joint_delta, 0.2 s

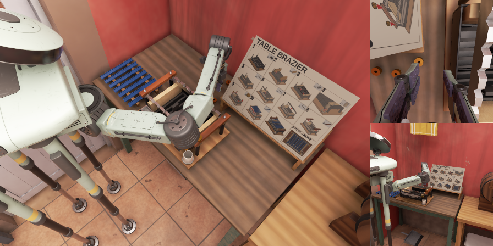R joints 53 106 -82 97 107 -96 122, 732 -19 135, -1 0 -100, -97 -24 1, 42. Torso joints 618. Base. Camera 281 -621 1022, 25 48 -84, 89 -46 0

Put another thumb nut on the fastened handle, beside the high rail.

R460469452475456542491500 B500500500
